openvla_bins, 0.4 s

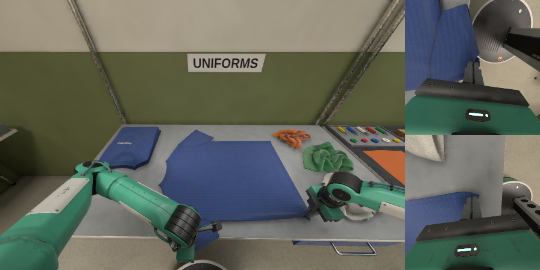R 442 320 554, 0 77 64, 0 64 -77, 2. L -47 386 476, 0 76 64, 0 64 -76, 2. Base. Head 0 40. Camera 1435, 0 -77 -64

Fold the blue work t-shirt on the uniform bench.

129 118 126 128 129 127 0 128 96 119 128 128 128 0 128 128 128 128 128
